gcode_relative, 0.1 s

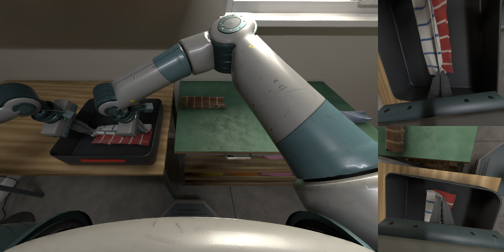R 467 213 78, 29 -1 -96, -96 0 -29, 3. L 466 460 77, 29 0 -96, -96 0 -29, 3. Base. Head 0 52. Camera 129 4 552, 61 0 -79, 0 -100 0

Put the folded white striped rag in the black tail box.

T1 G91 G1 X-4.2 Y-0.2 Z-6.8 A0.0 B-0.8 C0.0 S0.0
T2 G91 G1 X-5.0 Y0.2 Z-7.4 A0.0 B-0.6 C0.0 S1.4
